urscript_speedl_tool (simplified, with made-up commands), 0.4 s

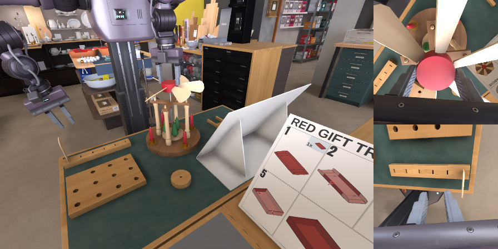R -437 303 556, 16 97 17, -79 23 -57, 26. L -74 204 696, 1 100 1, 93 -1 -38, 63. Base. Camera 483, -1 50 87, 100 3 0

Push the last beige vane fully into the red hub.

right: speedl(in_tool([-0.022, 0.111, 0.043, -0.50, -0.28, 0.17]), a=5)
right: rq_move(194)
left: speedl(in_tool([-0.001, 0.001, 0.000, 0.02, -0.01, -0.63]), a=5)
left: rq_move(132)
set_base([0.000, 0.000, 0.000])
